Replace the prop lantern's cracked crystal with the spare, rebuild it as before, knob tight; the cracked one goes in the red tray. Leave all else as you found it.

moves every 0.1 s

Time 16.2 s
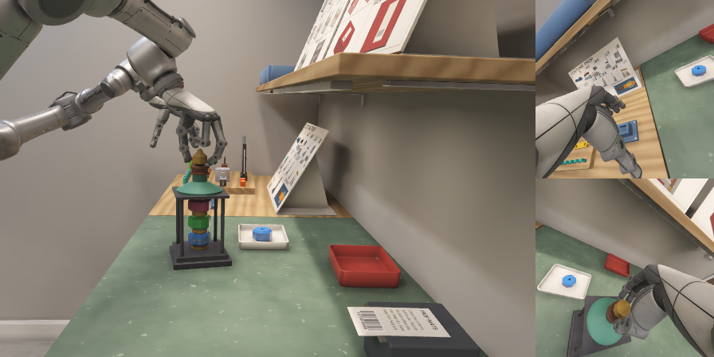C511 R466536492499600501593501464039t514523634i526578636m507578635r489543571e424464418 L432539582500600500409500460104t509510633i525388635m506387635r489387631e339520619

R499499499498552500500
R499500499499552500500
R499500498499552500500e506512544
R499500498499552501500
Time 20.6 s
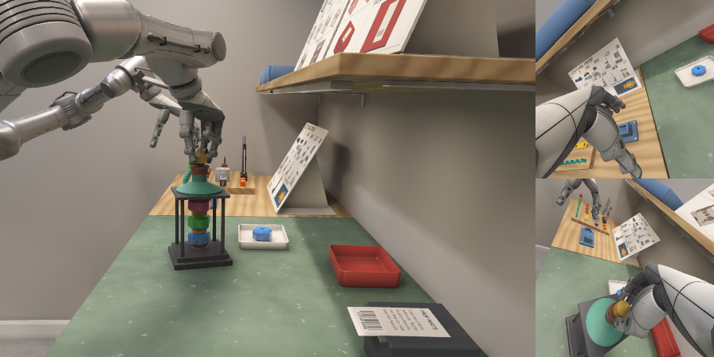C511 R466536493500600500551500586028t514526634i526569635m507571636r489546560e435487386 L432539582500600500409500460104t509510633i525388635m506387635r489387631e339520619

R499499500500529500500t499495500i500505500m500505500r500500501
R499498501500542500500t499494500i499511500m500508500r500498505
R500499500500549500500t499497500r500497507e485462537
R501499500499551500500i500505500r500497507
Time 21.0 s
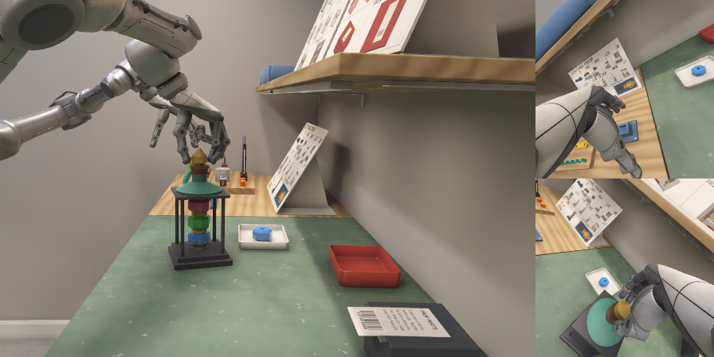C511 R466536493499600501587500549041t514520634i525578635m507577635r489544564e429475394 L432539582500600500409500460104t509510633i525388635m506387635r489387631e339520619

R501499500499552499500t500502500r500499506
R500499499499553499500t500502500r500500504e488474559
R500499499498553499500t500502500
R499499498498552500500r500500501
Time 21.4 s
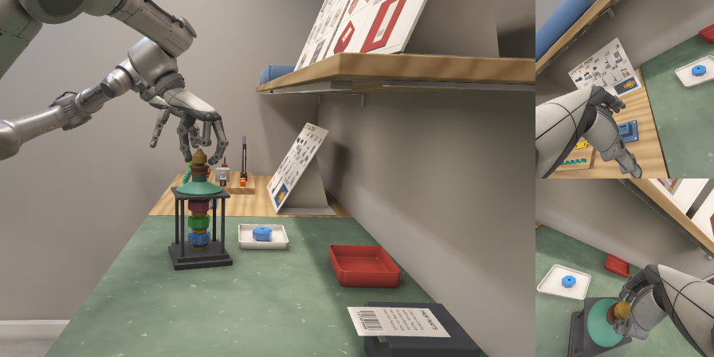C511 R467536493500600501593500464039t514523634i526578635m507579635r489543570e424464416 L432539582500600500409500460104t509510633i525388635m506387635r489387631e339520619

R499499498499552500500r500500501e498498556
R499500498499553500500
R499499498499552500500
R499500498499552501500
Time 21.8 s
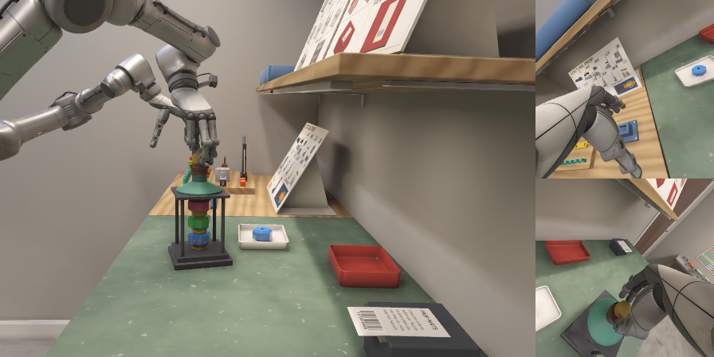C511 R467535492500600501541500409039t514523634i526578635m507579635r489543571e423465435 L432539583500600500409500460104t509510633i525388635m506387635r489387631e339520619

R498500498499552501500e511519535
R498500498499552501500
R498500499499551500500e514521521
R498501499500551501500e507514519
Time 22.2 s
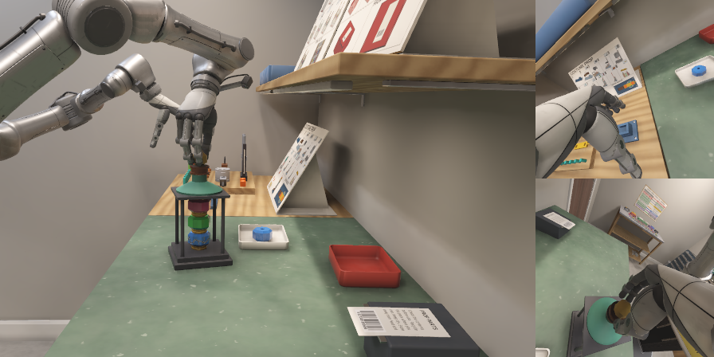C511 R466536492501600499475500403039t514523634i526578635m507579635r489543571e428472446 L432539582500600500409500460104t509510633i525388635m506387635r489387631e339520619

R498500499500546501500e501507516
R498499499501535500500
R498499499501522500500t500503500i500496500m500496500
R499500498501511501500t501504500i500495500m500495500
